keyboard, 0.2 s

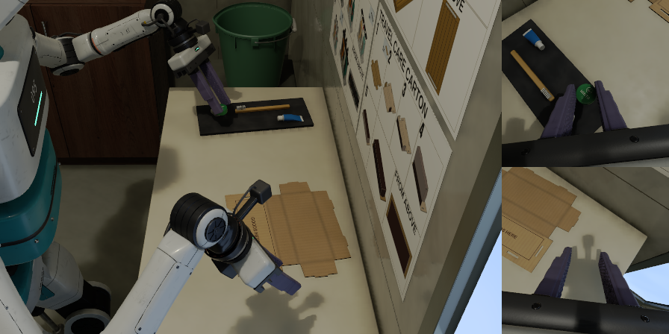R 64 742 583, 49 82 29, 51 0 -86, 45. L -66 778 1147, 49 84 -24, -43 -1 -90, 31. Base. Camera 853, 1 65 76, 100 -1 0

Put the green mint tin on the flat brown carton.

L> d4 s15 q1 x4
